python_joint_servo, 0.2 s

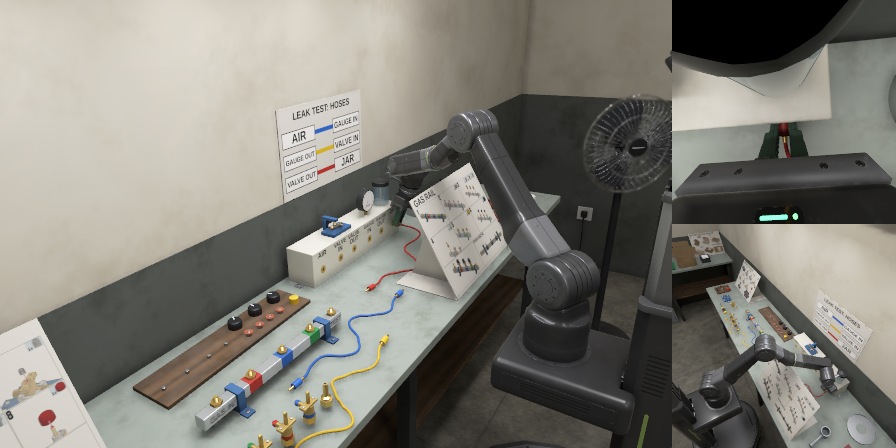R joints 25 54 55 10 55 -30, 680 -330 54, 32 1 -95, 1 -100 -1, 13. Torso joints 390. Base. Camera -153 1133 742, 56 -74 -38, -81 -59 -5
arm.servo_j([0.441, 0.943, 0.965, 0.174, 0.951, -0.526])
arm.gripper.move(0.013)
torso.move(0.390)
base.move(0.000, 0.000, 0.000)

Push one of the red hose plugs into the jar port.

arm.servo_j([0.437, 0.952, 0.950, 0.182, 0.939, -0.529])
arm.gripper.move(0.000)
